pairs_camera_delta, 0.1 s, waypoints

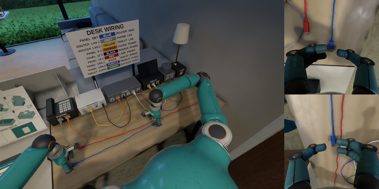R 75 171 805, 2 69 72, -48 -62 62, 23, tips 0 -21 130, 12 19 130, -12 19 131. L -365 347 648, 2 68 73, 48 64 -60, 22, tips 0 20 129, 12 -19 130, -12 -20 130. Base. Camera 754, -1 -69 -72

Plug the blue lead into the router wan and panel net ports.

R: position x=-2 y=+13 z=+18 rotation rx=-0.2 ry=-0.4 rz=+0.0 grip=+1 thumb thumb_x=+0 thumb_y=+0 thumb_z=+0 index index_x=+0 index_y=-1 index_z=+0 middle middle_x=+0 middle_y=+1 middle_z=+0 | L: position x=+1 y=+16 z=+16 rotation rx=-0.2 ry=+0.3 rz=+0.1 thumb thumb_x=+0 thumb_y=-1 thumb_z=+0 index index_x=+0 index_y=+1 index_z=+0 middle middle_x=+0 middle_y=+1 middle_z=+0 | base forward=+0 left=+0 turn_left=+0.0
